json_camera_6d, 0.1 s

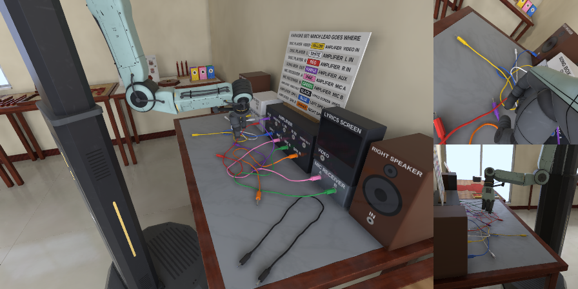R 88 -38 959, 11 87 48, -2 -48 88, 5, tips 22 39 129, 24 73 131, 8 53 90, -13 49 79. Base. Camera 1310, -6 -87 -49
{"arm": {"position": [0.088, -0.038, 0.959], "rotation": [-0.994, 0.104, 0.031, -0.023, -0.481, 0.876], "gripper": 0.005, "thumb": [0.022, 0.039, 0.129], "index": [0.024, 0.073, 0.131], "middle": [0.008, 0.053, 0.090], "ring": [-0.013, 0.049, 0.079]}, "base": [0.000, 0.000, 0.000]}

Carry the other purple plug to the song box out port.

{"arm": {"position": [0.084, -0.040, 0.964], "rotation": [-0.958, 0.242, -0.157, -0.255, -0.456, 0.853], "gripper": 0.005, "thumb": [0.022, 0.039, 0.129], "index": [0.024, 0.074, 0.131], "middle": [0.008, 0.053, 0.089], "ring": [-0.013, 0.049, 0.079]}, "base": [0.000, 0.000, 0.000]}
